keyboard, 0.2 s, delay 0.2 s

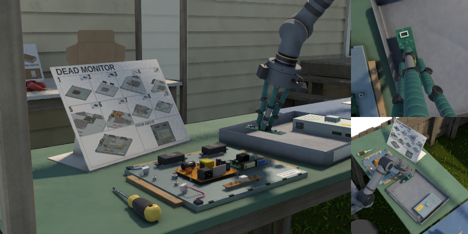R 277 283 1299, -21 95 23, 31 -16 94, 26. Base. Camera 362, 0 20 98, 100 0 0

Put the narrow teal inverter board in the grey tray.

> d1 f19 x8
